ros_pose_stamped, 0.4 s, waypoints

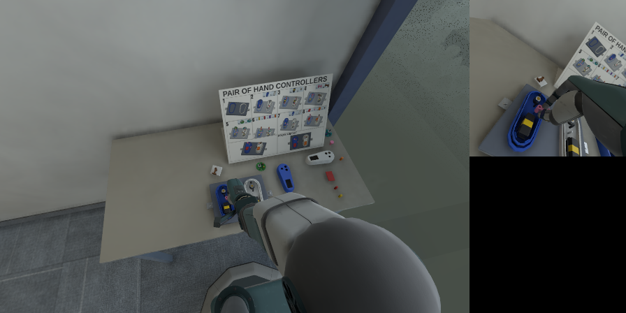R -9 476 54, -16 9 -98, 11 99 7, 0, tips 16 39 124, 16 56 125, 6 44 69. Base. Head 77 60. Camera -45 238 764, 11 48 -87, 98 -22 0
pose: {position: {x: -0.0088, y: 0.4756, z: 0.0543}, orientation: {x: -0.053, y: -0.994, z: -0.039, w: 0.084}}
gripper: {position: 0.0000}
thumb: {thumb_x: 0.0155, thumb_y: 0.0386, thumb_z: 0.1244}
index: {index_x: 0.0165, index_y: 0.0561, index_z: 0.1255}
middle: {middle_x: 0.0064, middle_y: 0.0441, middle_z: 0.0689}
base: {forward: 0.0000, left: 0.0000, turn_left: 0.000}
head: {pan: 1.349, tilt: 1.051}

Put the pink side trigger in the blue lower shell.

pose: {position: {x: -0.0089, y: 0.4754, z: 0.0519}, orientation: {x: -0.053, y: -0.994, z: -0.039, w: 0.083}}
thumb: {thumb_x: 0.0161, thumb_y: 0.0425, thumb_z: 0.1234}
index: {index_x: 0.0170, index_y: 0.0523, index_z: 0.1243}
middle: {middle_x: 0.0063, middle_y: 0.0439, middle_z: 0.0691}
base: {forward: -0.0001, left: 0.0000, turn_left: 0.000}
